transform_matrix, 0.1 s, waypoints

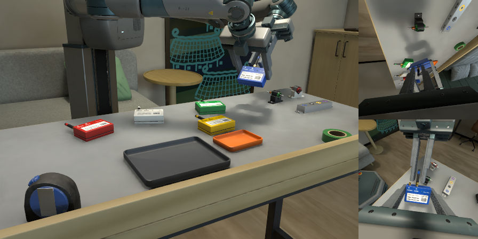R 760 -254 910, 6 65 -76, 99 -11 -1, 79. L 757 -221 935, -10 -76 -64, 96 -26 15, 22. Camera 992 -1201 1095, -43 84 -34, 89 46 0
right matrix: 0.094 0.994 0.062 0.760 0.751 -0.111 0.651 -0.254 0.654 -0.015 -0.757 0.910; gripper: 0.079
left matrix: 0.276 0.956 -0.105 0.757 0.599 -0.256 -0.759 -0.221 -0.752 0.147 -0.643 0.935; gripper: 0.022

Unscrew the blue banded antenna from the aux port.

right matrix: 0.094 0.994 0.054 0.760 0.754 -0.107 0.648 -0.255 0.650 -0.020 -0.760 0.910; gripper: 0.066
left matrix: 0.968 0.227 -0.104 0.757 0.070 -0.649 -0.757 -0.221 -0.239 0.726 -0.645 0.936
